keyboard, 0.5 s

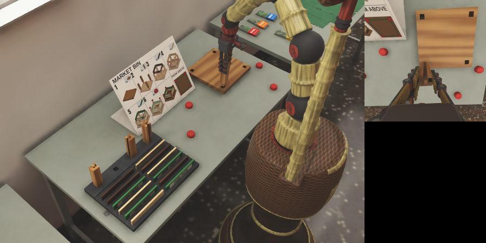R 210 1333 1547, -1 100 -1, 63 1 78, 29. Base. Camera 2306, 0 75 67, 100 0 0

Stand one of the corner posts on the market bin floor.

> a4 f11 s3 i1 l1 x11
